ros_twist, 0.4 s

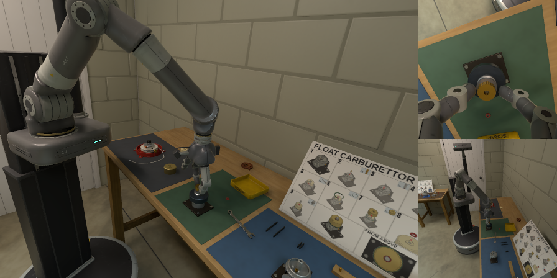R 566 209 958, 0 0 -100, -76 65 0, 36, tips 0 -31 176, 30 123 159, 0 29 178, -30 122 159. Base. Camera 905 -392 1418, -43 82 -37, 87 49 8

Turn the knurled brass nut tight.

twist: {linear: {x: -0.001, y: -0.002, z: 0.000}, angular: {x: 0.00, y: 0.00, z: 2.01}}
gripper: {position: 0.012}
thumb: {thumb_x: 0.000, thumb_y: 0.011, thumb_z: 0.000}
index: {index_x: 0.000, index_y: 0.000, index_z: 0.000}
middle: {middle_x: 0.000, middle_y: -0.017, middle_z: 0.000}
ring: {ring_x: 0.000, ring_y: -0.003, ring_z: 0.003}
cmd_vel: {linear: {x: 0.000, y: 0.000}, angular: {z: 0.000}}
